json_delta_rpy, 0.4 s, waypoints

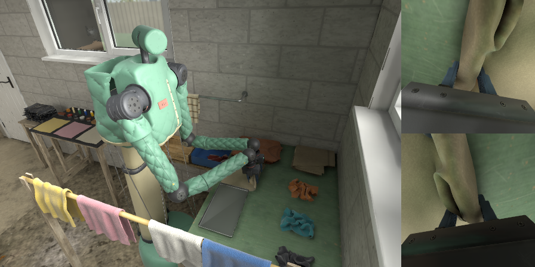R 614 199 824, 21 0 -98, 98 0 21, 43. L 615 322 823, 21 0 -98, -98 0 -21, 40. Base. Camera 836 -1029 1974, -37 77 -53, 92 40 -6

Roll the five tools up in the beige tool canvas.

{"right": {"position": {"x": -2.2, "y": 2.7, "z": 6.5}, "rotation": {"roll": 0.1, "pitch": -15.1, "yaw": 0.0}, "grip": 0.37}, "left": {"position": {"x": -1.4, "y": 2.1, "z": 5.8}, "rotation": {"roll": 0.2, "pitch": -15.1, "yaw": -0.1}, "grip": 0.34}}
